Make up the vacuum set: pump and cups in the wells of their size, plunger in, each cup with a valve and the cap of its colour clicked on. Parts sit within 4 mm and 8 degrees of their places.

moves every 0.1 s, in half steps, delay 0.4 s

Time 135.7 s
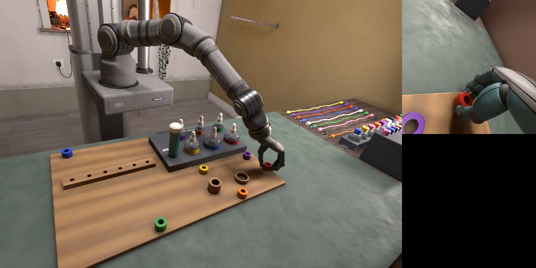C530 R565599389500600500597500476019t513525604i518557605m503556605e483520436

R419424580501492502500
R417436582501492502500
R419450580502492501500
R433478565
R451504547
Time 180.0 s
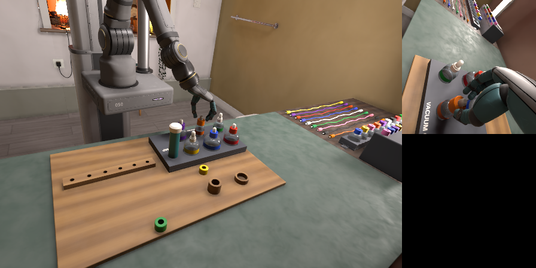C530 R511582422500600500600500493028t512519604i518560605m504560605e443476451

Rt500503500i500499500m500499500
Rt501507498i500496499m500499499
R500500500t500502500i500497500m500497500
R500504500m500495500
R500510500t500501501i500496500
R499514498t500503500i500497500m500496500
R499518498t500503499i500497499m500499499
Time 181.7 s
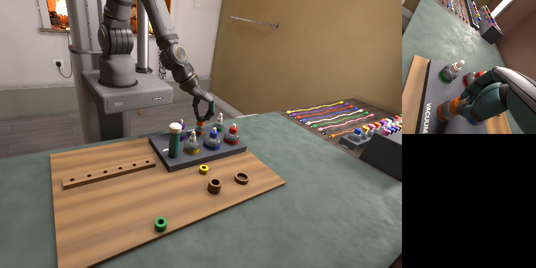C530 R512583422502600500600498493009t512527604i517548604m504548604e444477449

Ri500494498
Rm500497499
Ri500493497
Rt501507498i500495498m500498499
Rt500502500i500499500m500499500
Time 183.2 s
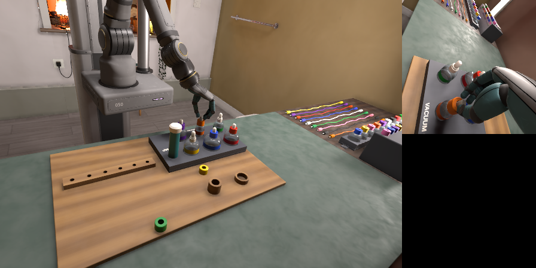C530 R511580422500600500600500491012t512526604i518551605m504551605e442475452

R505506450500552500500
R505510448500552500500
R505512450500552500500
R507514450500552500500
R507516450500552500500
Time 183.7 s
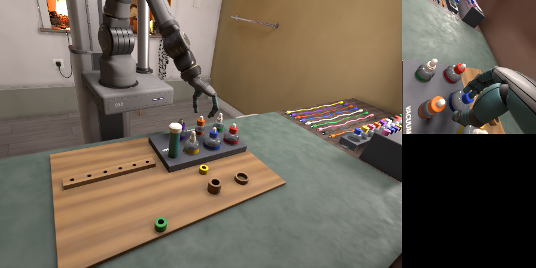C530 R512575415500600500594500465035t512515605i518563606m503563606e440475455

R507516448498552499500
R505518448498554499500
R505518448498554499500
R505518448498554499500
R505520448498552499500
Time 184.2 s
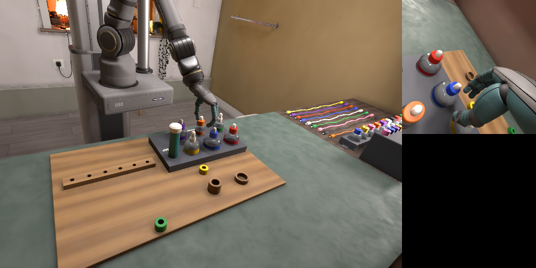C530 R513577405500600501576501435035t512515605i518563606m503563606e449477458

R505522448496552499500
R505526448498552499500
R507528450498552499500
R505532450498552499500
R505536450498552499500
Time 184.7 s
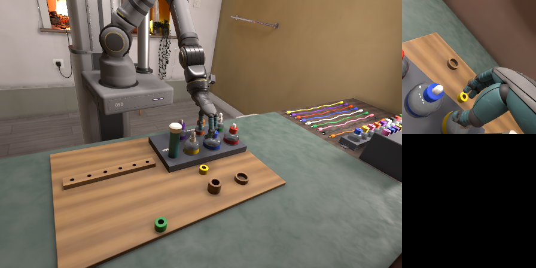C530 R514581395500600501549501413035t512515605i518563606m503563606e466485467

R505540450498550499500
R504544452500550500500
R502550459500542500500
R500550467500532500500
R499538479500520500500
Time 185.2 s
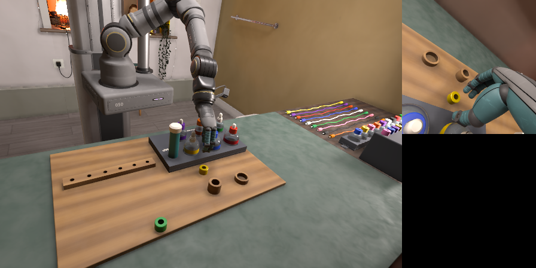C530 R515587386500600500516500401035t512515605i518563606m503563606e482503474

R499522489
hold
hold
hold
hold
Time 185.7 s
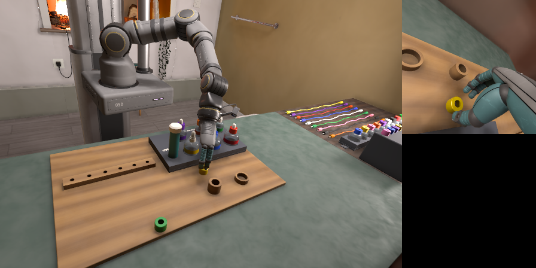C530 R516596378500600500489500401035t512515605i518563606m503563606e490519472

R500510500
R500518500
R500524500
R499522498
R499516498
hold
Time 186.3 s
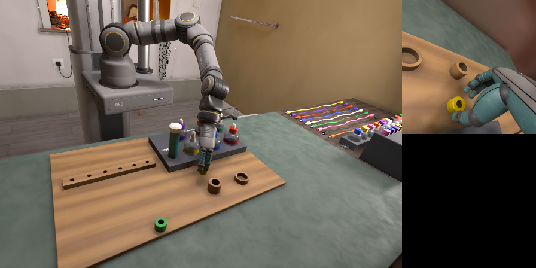C530 R516598378500600500487500401035t512515605i518563606m503563606e490521471

hold
hold
hold
Rt500505500i500496500m500497500
Rt500510500i500491500m500491500
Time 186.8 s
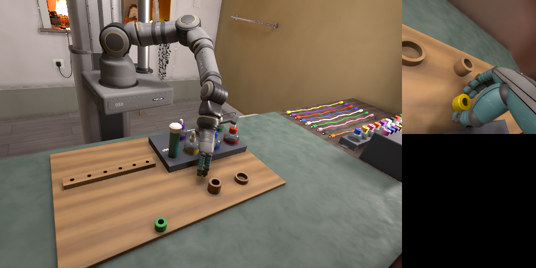C530 R516601378500600500487500401035t512515605i518563606m503563606e491523471

Rt500506500i500494500m500495500
Rt501508499i499495499m500497499
Rt501514496i499491497m500496498
Rt502521493i499486496m500494498
R498494499m500494498
R498476499i500486495
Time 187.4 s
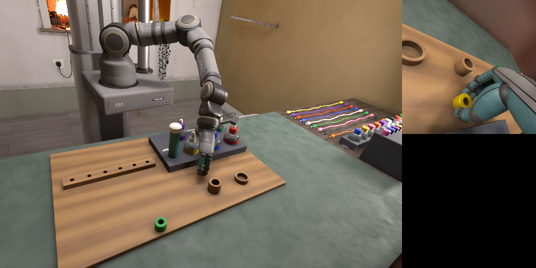C530 R516602378500600500487500401023t512521605i518557606m503557606e491523471

R498452501i499485495m500494498
R494422507500498500500i499485495
R490400514500496500500i499486496e479448532
R480388530500492500500
R469390546500486500500
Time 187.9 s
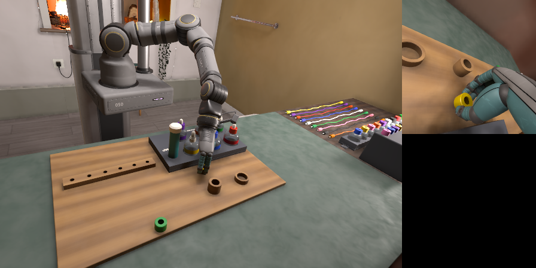C530 R516600378500600500487500401019t513525604i518556605m503556605e491522471

R459408564500482500500
R449434576500478500500
R453472568502480501500
R463502554501484502500
R477514531
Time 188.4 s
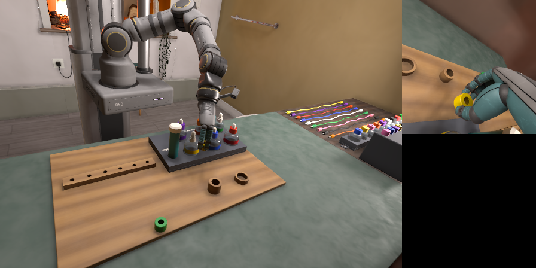C530 R513581383500600500492500400019t513524604i518556605m503556605e486511477

hold
R495506505500498500500
hold
hold
R501500498
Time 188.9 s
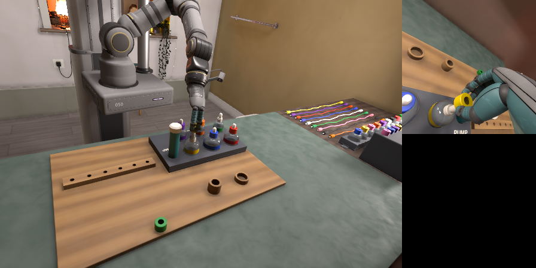C530 R506576394500600500503500400019t513524604i518556605m503556605e476500487

hold
R501504498
R501510498
R500514500
R498514499
R498514499
R498516499
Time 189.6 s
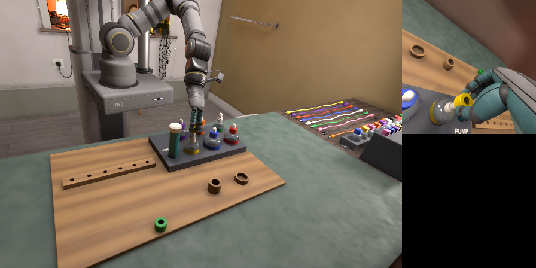C530 R506577394500600500504500400019t513524604i518556605m503556605e475499488

R501516498
R501516498
R501514498
R499516498
R499516498
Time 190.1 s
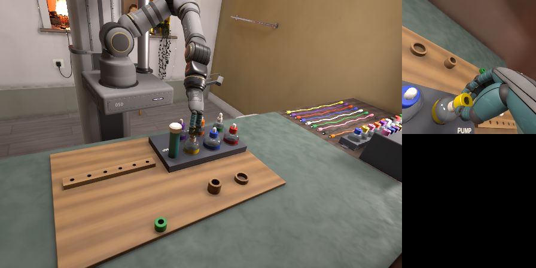C530 R506580395500600500504500400019t513524604i518556605m503556605e476500487

R499516498
R498516499
R498514499
R498514499
hold
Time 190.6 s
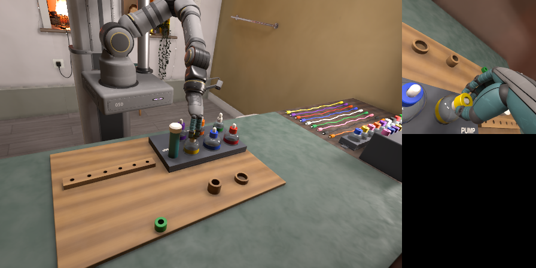C530 R506583394500600500504500400019t513524604i518556605m503556605e477501486

hold
hold
Rt501516495i499487496m501495498
R501502498502498501500t500507498i499494498m501498499
Rt500499500i500501500m500501500
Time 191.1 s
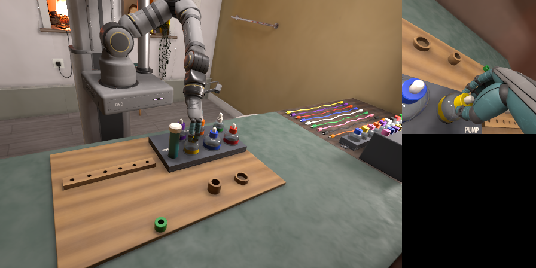C530 R506586395500600500504500400019t513524604i518556605m503556605e478502485

Rt500499500
R499502498500498500500t500499500i500502500m499502500
R499498498500496500500t500498500i500502500m500502500
R499482498t500497500i500503500m500503500
R499468496
R499468496
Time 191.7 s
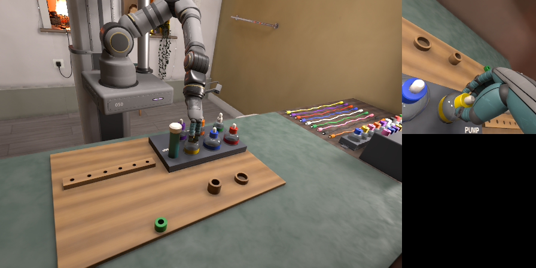C530 R506586395500600500505500400022t512522604i518557606m503557605e478501485

hold
Rt501499500i499500500
hold
Rm501500501
hold
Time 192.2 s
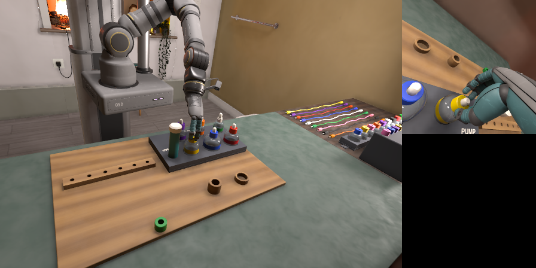C530 R506583394500600500506500400028t512520604i519560606m503560605e477499485

Rt500502500i500496499m501498500
R501498498t500508500i500491500m500492500
R501496498t500509500i500490500m500491500
Rt500504500i500498500m500499500
Rt500499500i500498500m500498500
R498500499t500503500i500496500m500495500
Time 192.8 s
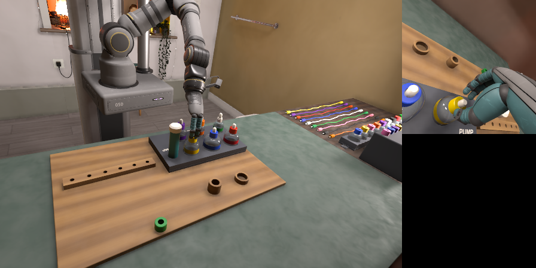C530 R506582394500600500506500400027t513520604i518559605m504559605e476499485

R498504499m500495500
R498510499m500495500
R499516498t500501499m500499499
R499518498t500505499i500496499m500497499
R498522499t500509498i500493498m500497499
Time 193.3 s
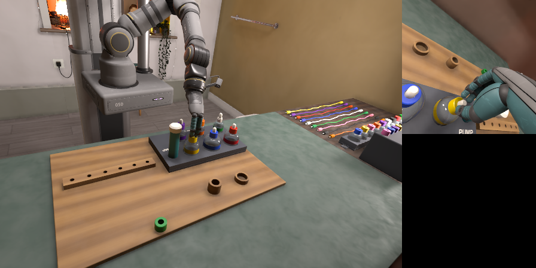C530 R506581394500600500506500400013t513526604i518551606m504551606e476499485

R498528499t501511497m500497499
R498532499t501509497m500497499
R498534499i499494498
R498530499i499495498
R498516501
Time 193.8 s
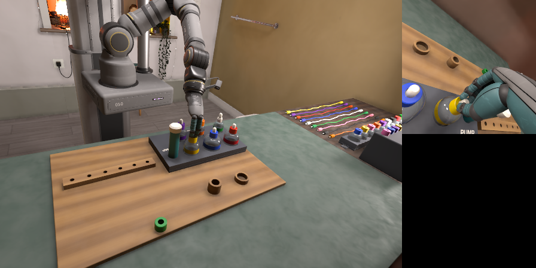C530 R506583394500600499506499400005t513530604i518546605m504547605e477499485

R498502501
R498500501
hold
Rt500509498
R498500499
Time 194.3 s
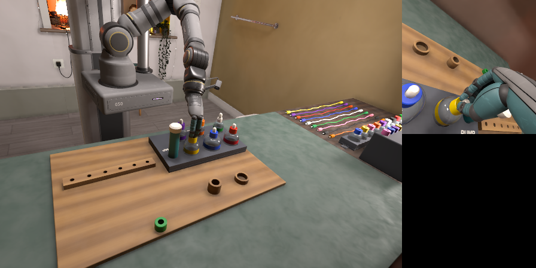C530 R506583394501600500506499400003t514530603i518545604m503547604e477499484

Rm500497499
Rt500508498
Rt500505498i500497499m500498499
Rt500502500i500499500m500499500
Rt500499500i500501500m500501500
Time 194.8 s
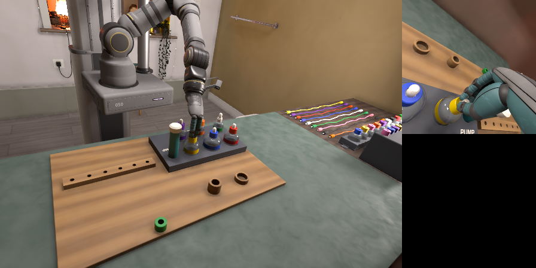C530 R506583394500600500506500400003t514531604i518545605m503547605e477499485

R501500498500502500500t500499500
R501496498t500498500i500502500m500502500
R499476498t500498500i500503500m500503500
R497456489t500494500i500508500m500507500e492494508
R491452456t500489500i500513500m500512500
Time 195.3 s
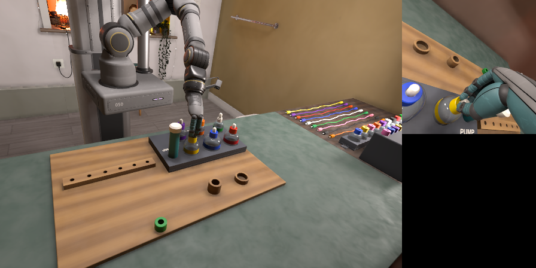C530 R506583394500600500506500400005t513529604i518546605m503548605e477499485

R484464419t500489500i500514500m500512500
R476488386
R474510371
R471526364
R472534362t500499500
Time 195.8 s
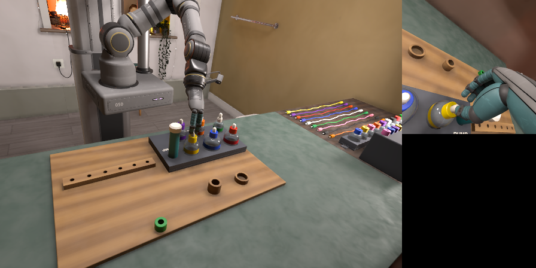C530 R505577391500600500506500400022t513522604i518556605m503557605e476499485

R471540364
R471546364
R471550366499498498500
R472554369
R472556371
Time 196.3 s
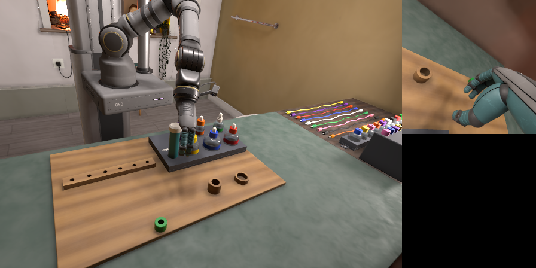C530 R501580366499600500505500400034t513516604i518563605m503563605e480499464

R474558379
R479556399
R483550423500498500500
R491536454
hold
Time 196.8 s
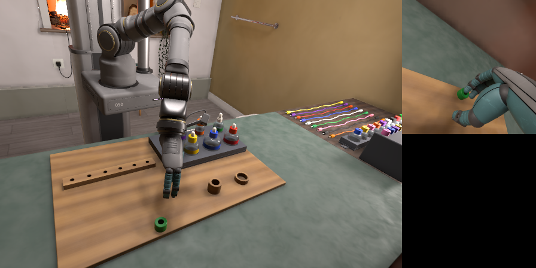C530 R495589341500600500506500400035t513516604i518563605m503563605e479508439

hold
R499502498
hold
hold
R500510500
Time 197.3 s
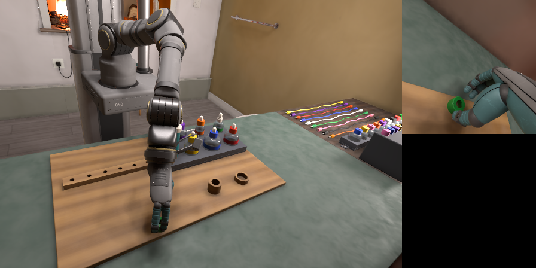C530 R493597329499600500507500400035t513516604i518563605m503563605e475519426

R500518500e504514499
R500524500e505518497
R500522500e504516499
R500516500
hold
R498504499
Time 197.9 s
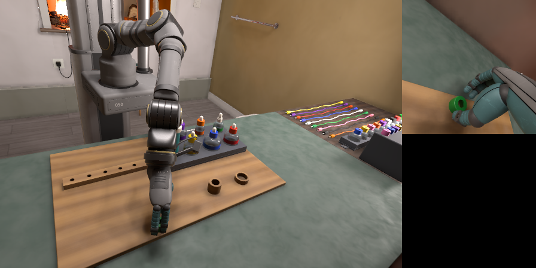C530 R493599328500600500507500400035t513516604i518563605m503563605e475520425

hold
hold
hold
Rt500505500i500495500m501495500
Rt500511500i500490500m501489500
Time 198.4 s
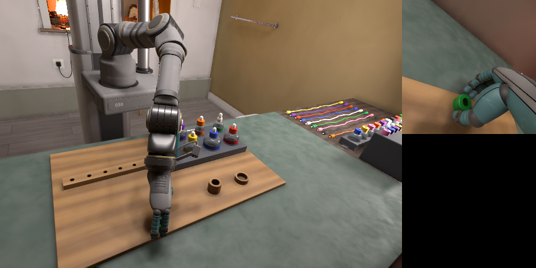C530 R493601328500600500507500400035t513516604i518563605m503563605e476522425

Rt500512500i500489500m500488500
Rt500502500i500499500m500499500
Rt500507498i500497499m500500499
Rt501516495i499492497m500498498
Rt502520493i499488496m500495497
Rt502517494
R501486504t502518494i499486496m501493498
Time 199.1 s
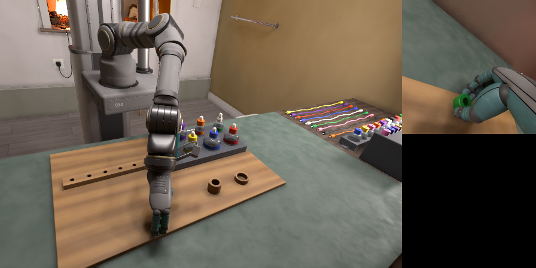C530 R493601328500600500507500400021t513522605i518556606m503555606e476522425

R503462511
R512440534500496500500
R524428568500492500500
R534430600500488500500
R540436622500488500500
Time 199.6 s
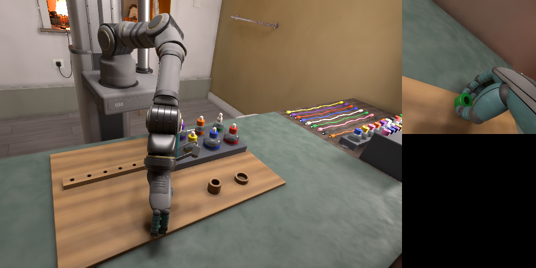C530 R493601329500600500507500400019t513525604i518557605m503556604e476522425

R542444631500486500500
R545450638502486501500
R546456640502484501500
R546460640502484501500e491448615
R548464643502484501500e486458618
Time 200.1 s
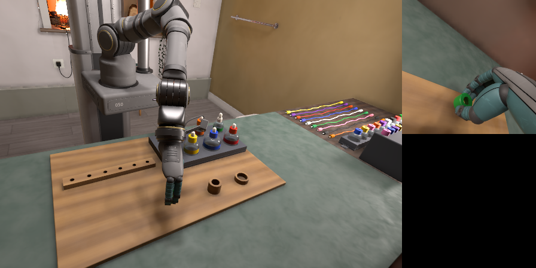C530 R498589342500600499512499401019t513524604i517556605m504555605e478508437

R548468643502484501500e481468619
R548470643500484500500
R548472643500484500500
R548474643502486501500
R548478643502484501500
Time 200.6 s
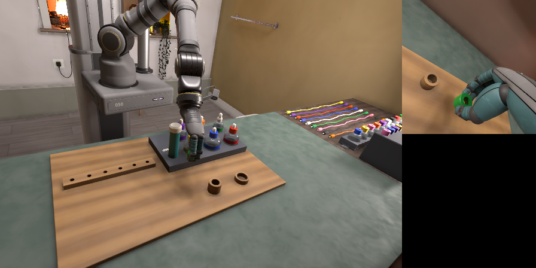C530 R507580369500600499522500402019t513524604i517556605m504555605e477495459

R548482643502484501500
R548484643500484500500
R548490641500484500500
R548496641500484500500t500518494i500487496m500494498e461528593
R542508625502486501500
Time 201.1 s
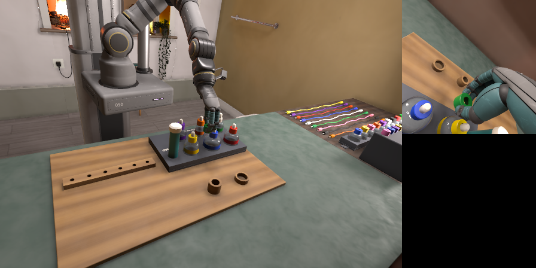C530 R516575397500600500532500405019t513524604i517556605m504555605e471492481

R534522598502490501500
R522526566502492501500
R512520534
R505510514501498498500
hold
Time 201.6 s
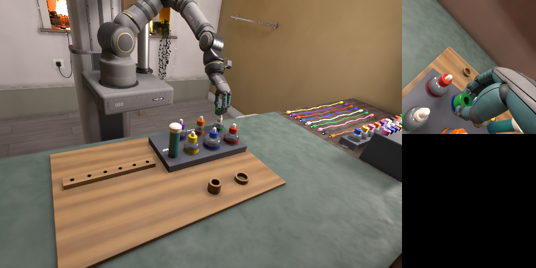C530 R526573424500600499542499409019t513525604i518556605m503556605e464496500

hold
hold
R499500498
R498504499
R498510499
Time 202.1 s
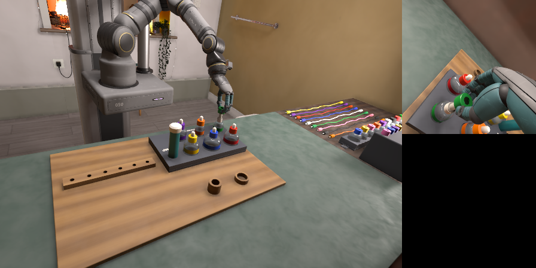C530 R529577433500600500545500411019t512525604i518556605m503556605e462498504

R498514501
R498514499t503518494
R500514500
R501514498
R501516498
R499516498
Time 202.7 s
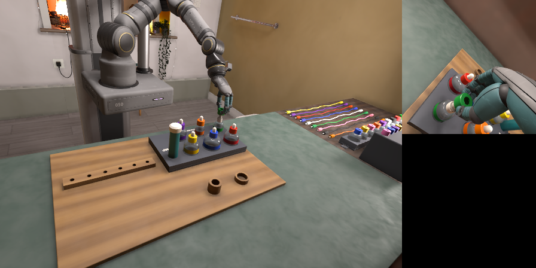C530 R529579433500600500545500411019t512525604i518556605m503556605e463499504

R499516498
R499514498
R499516498
R499516498
R499514498
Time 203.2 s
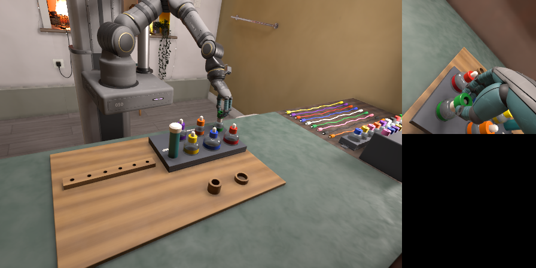C530 R529582433501600500545500411019t513525604i518556605m503555605e464499504

R501514498
R500514500
hold
hold
hold
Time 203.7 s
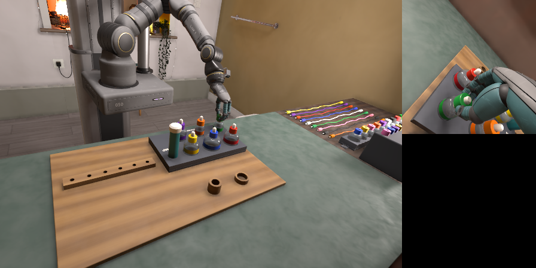C530 R529585433500600500545500411019t513525604i518556605m503555605e465500504

R501500498
hold
hold
R499500498
Rt501517495
Rt500508498i499494498m500497499
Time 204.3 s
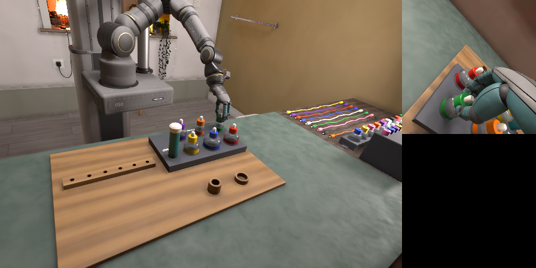C530 R529586433501600500545499411019t513524604i518556605m503555605e466501504

R499502498500498500500t500499500i500501500m500501500
hold
Rt500499500i500502500m500502500
R501502498502498501500t500498500i500502500m500502500
Rt500498500i500503500m500503500
